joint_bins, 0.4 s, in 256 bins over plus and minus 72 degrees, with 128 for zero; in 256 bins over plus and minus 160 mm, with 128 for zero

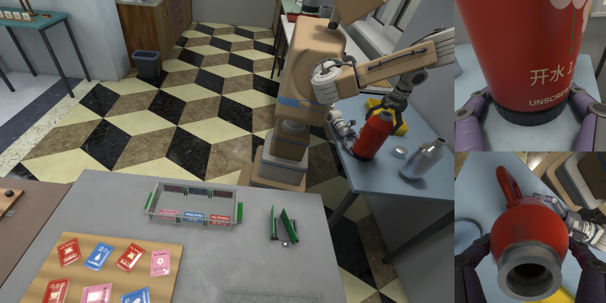R joints 125 1 -117 105 -56 26 56, 342 -76 961, 0 0 -100, -74 67 0, 99, tips 0 -60 146, 0 56 147. L joints -8 3 -33 91 -21 -3 85, 337 -71 792, 56 -80 -19, -82 -57 0, 99, tips 0 58 147, 0 -58 147. Torso joints 482. Base. Camera -146 -1025 1552, -14 69 -71, 97 25 6

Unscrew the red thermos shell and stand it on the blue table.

134 125 119 130 140 131 56 170 128 128 128 128 128 128 128 128 128 128 128 128 128 171 128 128 128 128 128 128 128 128 128 128
